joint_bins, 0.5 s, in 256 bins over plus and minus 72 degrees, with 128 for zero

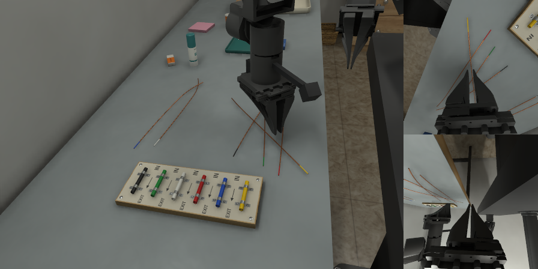R joints 6 -23 151 41 43 -74, 223 -184 880, 4 74 -67, -100 8 3, 4. L joints 44 43 77 60 90 -3, 348 28 838, 0 0 -100, 73 69 0, 10. Camera 290 520 1214, 32 -72 -61, -94 -33 -10

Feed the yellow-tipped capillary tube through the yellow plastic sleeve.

128 128 128 128 128 128 12 127 133 127 124 128 128 33
